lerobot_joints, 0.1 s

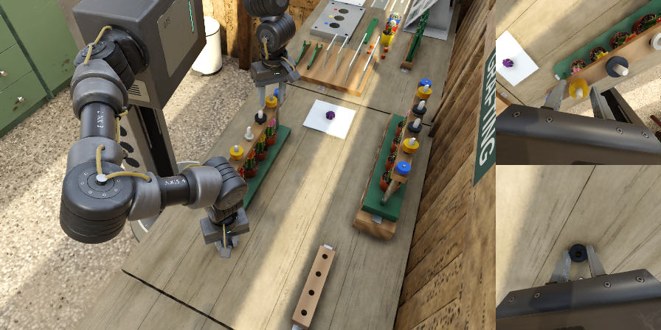R joints 102 64 -125 119 -66 -7 17, 398 -427 14, 0 0 -100, -82 -57 0, 31. L joints 118 -7 -103 102 -68 24 -34, 414 -50 200, 0 0 -100, -82 -58 0, 46. Torso joints 711. Camera 570 -797 847, -18 60 -78, 96 29 0
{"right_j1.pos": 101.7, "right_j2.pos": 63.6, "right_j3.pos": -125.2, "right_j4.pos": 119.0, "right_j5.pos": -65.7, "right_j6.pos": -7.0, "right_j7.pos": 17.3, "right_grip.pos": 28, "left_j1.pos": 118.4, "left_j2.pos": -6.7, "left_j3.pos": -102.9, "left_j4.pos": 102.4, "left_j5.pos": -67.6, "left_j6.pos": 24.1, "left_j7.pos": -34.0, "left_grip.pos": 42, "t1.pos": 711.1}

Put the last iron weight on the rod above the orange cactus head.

{"right_j1.pos": 103.4, "right_j2.pos": 63.8, "right_j3.pos": -124.5, "right_j4.pos": 120.2, "right_j5.pos": -67.5, "right_j6.pos": -5.9, "right_j7.pos": 18.6, "right_grip.pos": 0, "left_j1.pos": 119.6, "left_j2.pos": -6.4, "left_j3.pos": -102.1, "left_j4.pos": 102.0, "left_j5.pos": -68.1, "left_j6.pos": 25.5, "left_j7.pos": -34.5, "left_grip.pos": 42, "t1.pos": 711.3}
